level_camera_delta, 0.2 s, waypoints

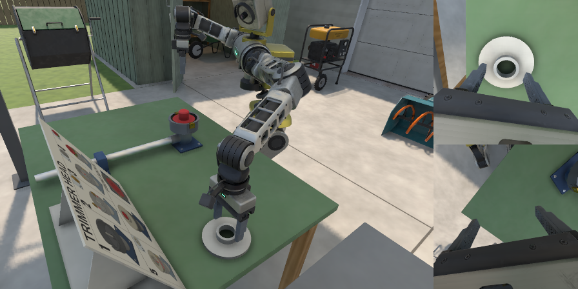R -129 324 1165, 0 100 0, 7 0 -100, 110. L 56 503 452, 0 100 -1, -59 0 81, 74. Base. Camera 553, 3 52 85, 100 -6 0

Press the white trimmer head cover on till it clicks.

R501500499 L500516500501500500500 B500500500
